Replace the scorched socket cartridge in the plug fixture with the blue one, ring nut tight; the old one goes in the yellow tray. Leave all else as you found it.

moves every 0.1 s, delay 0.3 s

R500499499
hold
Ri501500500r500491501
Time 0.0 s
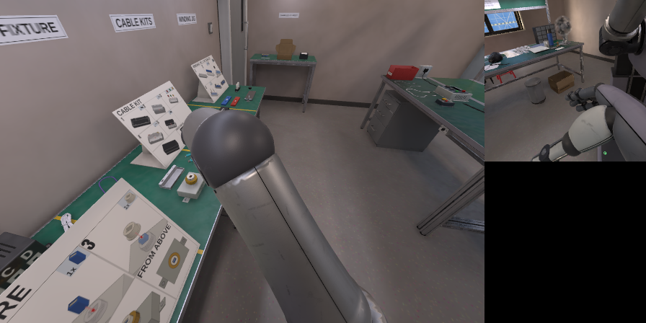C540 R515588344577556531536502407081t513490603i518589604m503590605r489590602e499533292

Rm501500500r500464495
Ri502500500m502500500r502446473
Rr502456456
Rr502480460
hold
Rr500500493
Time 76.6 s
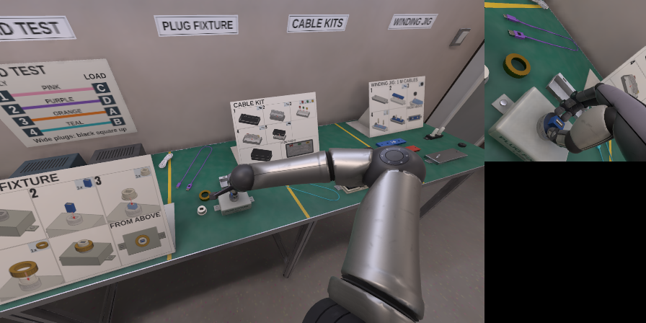C540 R494627357499600503477497597022t512521604i520556606m505556605r492536550e568558311

R499489499t500501500i500502500m500502500r500499502
R497482499500499500500t500494500i500508500m500508500
R494477498500497500500
R482480494500492500500e494495501
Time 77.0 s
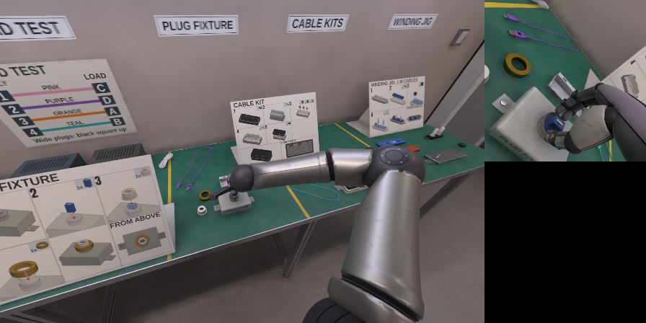C540 R494627357499600503477497597023t513521605i520557606m505557605r492534554e568558311

R468487490499486500500
R454495485498480499500
R445500483498476499500
R447508483499479500500
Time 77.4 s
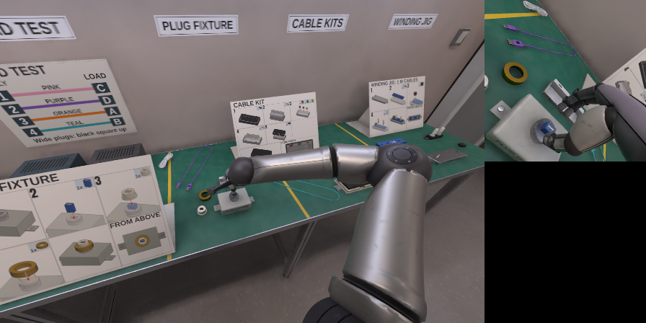C540 R490620356499600503471497596037t512515605i520564606m505564605r492534555e566556311

R454518486499486500500
R467521489
R477519493
R488512495
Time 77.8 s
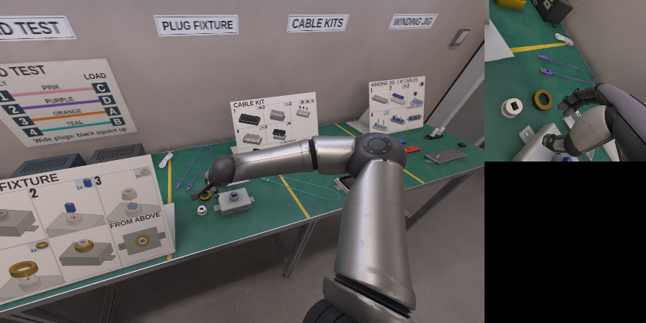C540 R473621350500600500448500585038t512514605i520565606m505564605r492534555e554553315

R494506497
hold
hold
hold
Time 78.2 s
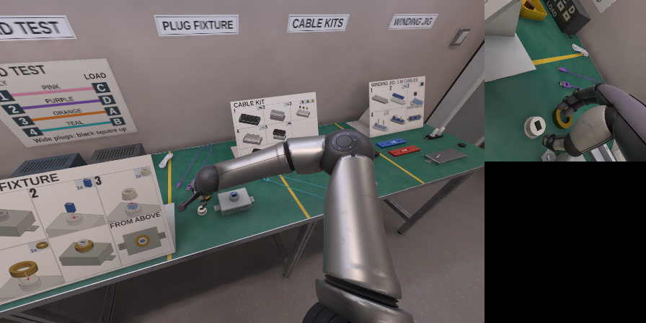C540 R465627348500600500446500584038t512514605i520565606m505564605r492534555e547554317

R500506499500499500500t500502500i500499500m500499500
R499514500t500507499i500496499m500497499
R499521500t500502500i500498500m500498500
R499523500t500505499i500497499m500498499
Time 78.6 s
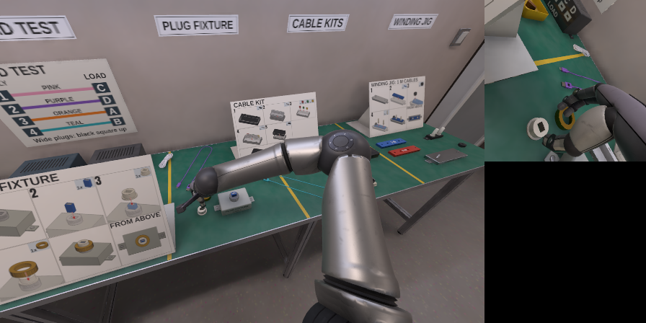C540 R465628348500600500445500584037t512515605i520565606m505564605r492534555e547554318

R499522499t500498500i501500500m500500501
R499518499
R499511499
R500505499i500501500
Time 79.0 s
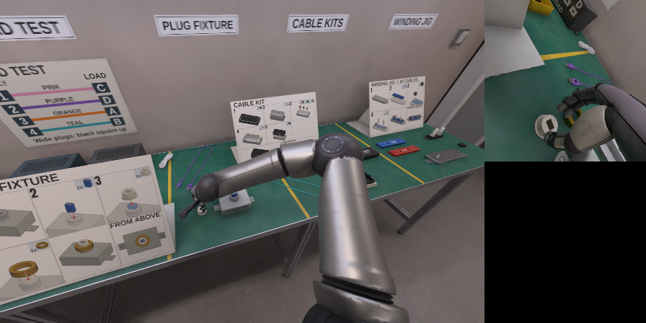C540 R465635348500600500445500583030t513519604i520561605m505562605r492534555e545556319

hold
Rt500504500i499496500m500495499
Rt500510500i500489500m500494499
Ri500490500
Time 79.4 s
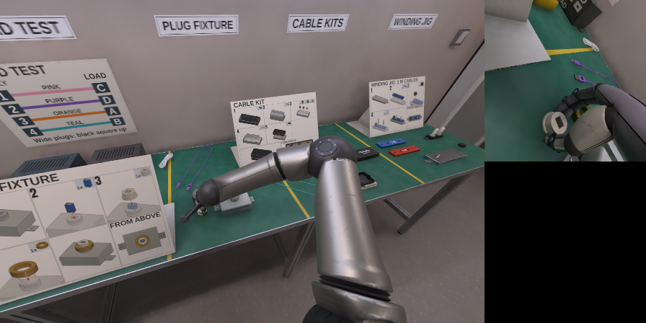C540 R465639348500600500445500583033t512517604i520562605m505563606r492534555e544559320

Rt500504500i500495500m500495500
Rt501500499i499499499m500501500
Rt501506498i499495498m500498499
Rt502513497i499493498m500497498r500500498
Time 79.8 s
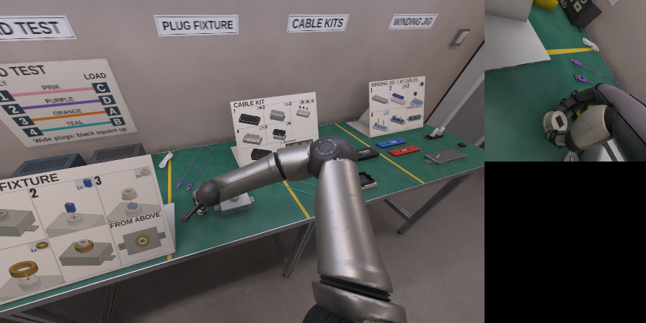C540 R465639348500600500445500583023t512521605i521556606m505557605r492534555e544559320

Rt502516496i499492498m500494498
Rr500500497
Ri498491498
Rr500500498
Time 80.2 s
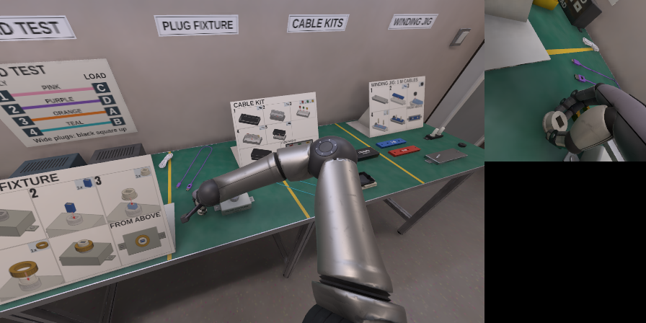C540 R465639348500600500445500583021t512522604i521556605m505557604r492534554e544559320

Rr500500498
hold
Rt501514496r500500498
R499498499
R499493499r500500498e504499499
R499484499501499500500e506497498
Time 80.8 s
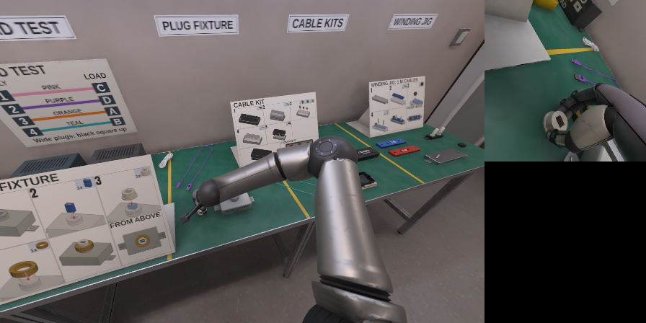C540 R465639348500600500445500583021t512523604i520556606m505557605r492534550e544559320

R500471499501498500500
R502458499500497500500r500501499
R511451502500496500500
R523451505500494500500
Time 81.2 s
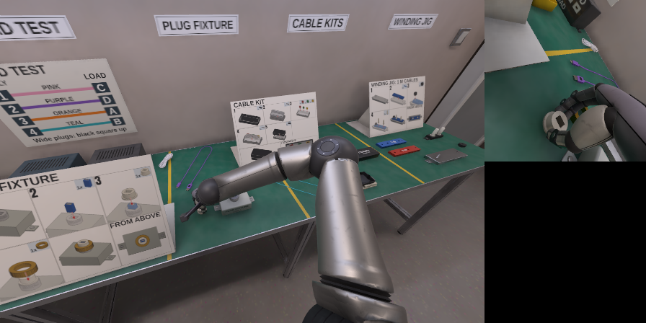C540 R465636348500600500444500583021t512523604i520556606m505557605r492534548e546557319

R541465511500493500500
R553482515500492500500r499501499
R556496516500492500500
R551500514500493499500
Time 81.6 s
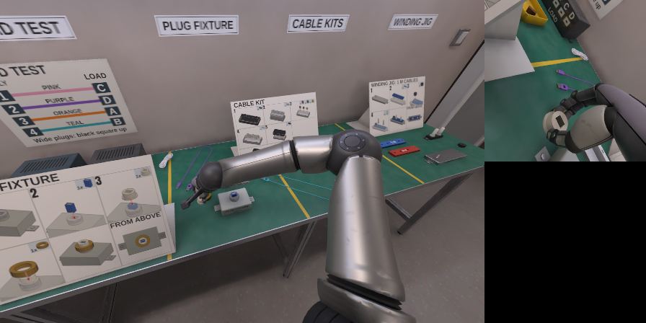C540 R470620350499600501440499580021t512523604i520556606m505557605r492535548e557552314

R539501510500494499500
R527500507500496499500
R515500504
hold
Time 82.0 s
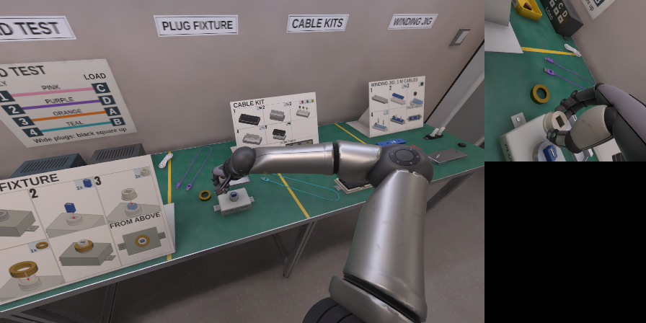C540 R488618355499600500433499574021t512523604i520556606m505557605r491536547e573559308

hold
hold
R499500499
R499502499500502500500
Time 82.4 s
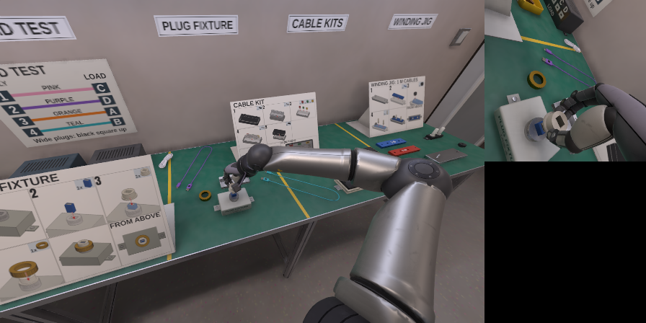C540 R494618357500600500431500572021t512523604i520556606m505557605r491536547e576561306

R499504499499503501500
R500506499499504502500
R500507499499505502500
R500507499500505502500
R500507499500504501500
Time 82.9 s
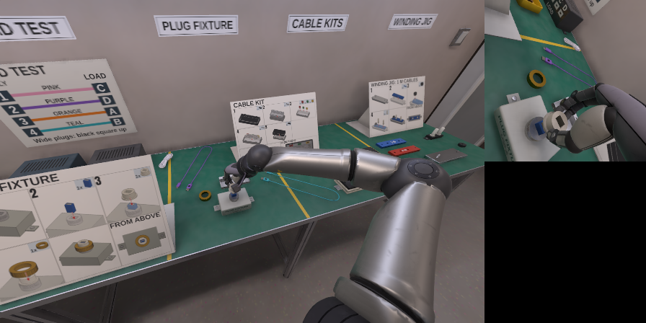C540 R494619357499600500433500574021t512523604i520556606m505557605r491536547e576562307

R499506498
R499506499
R499506499
R499507499
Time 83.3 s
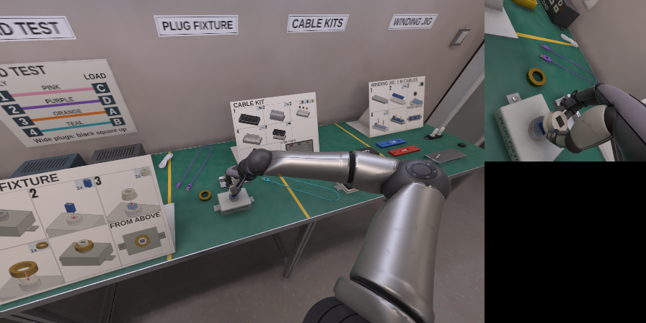C540 R494622356497600499437499577021t512523604i520556606m505557605r491536547e576562307

R500507499
R500507499
R500506499
R499506499
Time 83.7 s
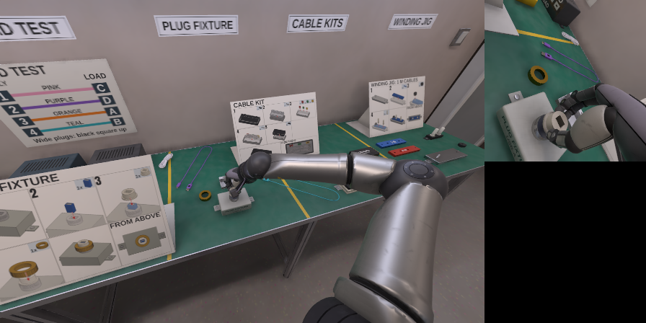C540 R494624356497600499437499577021t512523604i520556606m505557605r491536547e576563307

R499505499
hold
hold
Rt503512497i499492498
